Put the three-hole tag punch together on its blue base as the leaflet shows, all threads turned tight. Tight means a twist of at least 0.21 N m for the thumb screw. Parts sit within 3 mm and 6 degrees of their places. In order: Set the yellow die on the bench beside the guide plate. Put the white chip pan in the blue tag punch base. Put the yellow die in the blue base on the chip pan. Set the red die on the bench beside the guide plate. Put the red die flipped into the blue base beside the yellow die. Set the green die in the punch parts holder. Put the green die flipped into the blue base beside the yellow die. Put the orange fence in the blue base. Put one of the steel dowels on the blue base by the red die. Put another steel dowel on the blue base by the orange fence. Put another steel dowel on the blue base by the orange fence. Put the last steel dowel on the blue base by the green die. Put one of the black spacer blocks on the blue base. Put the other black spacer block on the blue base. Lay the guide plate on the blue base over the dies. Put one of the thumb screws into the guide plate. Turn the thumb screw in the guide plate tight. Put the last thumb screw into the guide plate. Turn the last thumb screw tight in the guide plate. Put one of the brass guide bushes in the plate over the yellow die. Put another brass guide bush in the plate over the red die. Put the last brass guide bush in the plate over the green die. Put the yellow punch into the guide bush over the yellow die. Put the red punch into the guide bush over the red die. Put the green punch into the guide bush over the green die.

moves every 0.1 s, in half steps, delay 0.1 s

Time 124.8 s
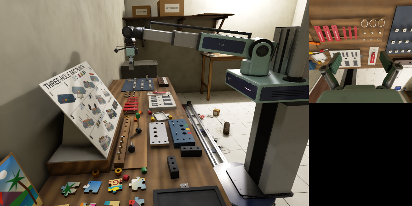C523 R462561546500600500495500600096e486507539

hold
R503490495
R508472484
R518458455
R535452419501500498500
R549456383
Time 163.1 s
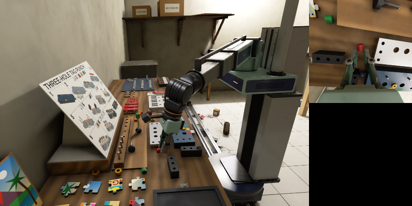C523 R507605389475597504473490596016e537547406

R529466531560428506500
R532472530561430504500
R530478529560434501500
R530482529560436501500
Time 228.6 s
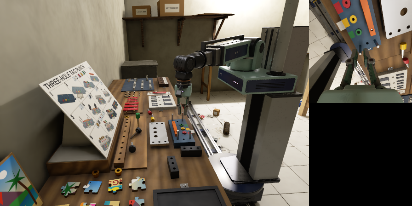C523 R532594443500600500405500530016e552536459

hold
R500498500500500500484
hold
hold
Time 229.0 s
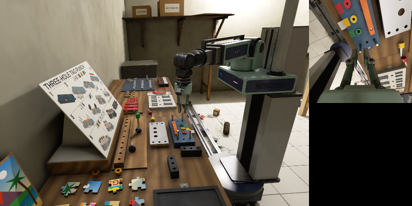C523 R532592443500600500405500530015e552535459

hold
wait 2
R501502498
R501506498
R500512500
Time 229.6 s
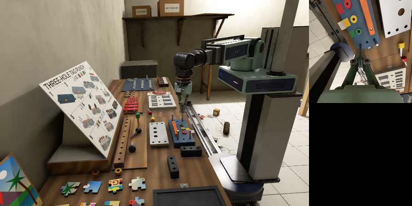C523 R533592443500600500405500530000e552534459

R500514500
R500516500
R500520500
R500524500
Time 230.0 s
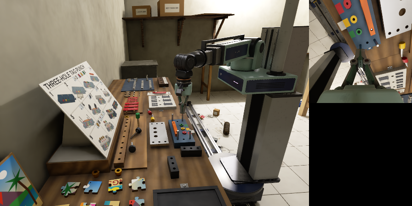C523 R533593443500600500405500530000e552535459

R498530499
R498532499
hold
hold
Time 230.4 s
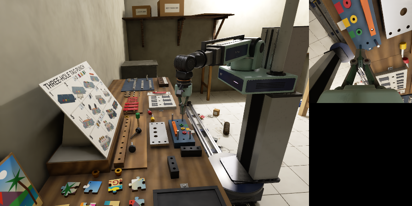C523 R533594443499600500405500530000e552536459

hold
R498512499
R498500499
R498496499
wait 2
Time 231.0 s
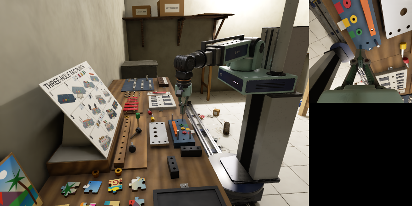C523 R533594443500600500405500530000e552536459

hold
hold
hold
R500480491
